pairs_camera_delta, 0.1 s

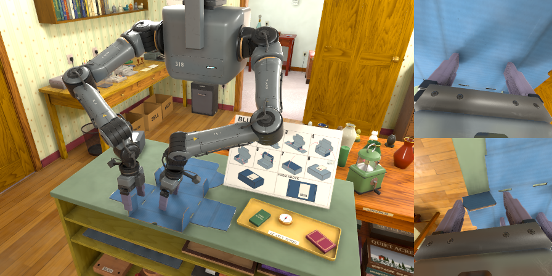R -264 226 1070, 2 89 45, 34 -43 84, 75. L -148 235 1131, -21 82 53, -35 44 -83, 88. Base. Camera 763, 1 -88 -47

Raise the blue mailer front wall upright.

R: position x=+8 y=-22 z=+14 rotation rx=+0.7 ry=+0.0 rz=-0.2 grip=-1 | L: position x=+3 y=+9 z=+8 rotation rx=+0.0 ry=-0.3 rz=-0.2 grip=+1 | base forward=+0 left=+0 turn_left=+0.0
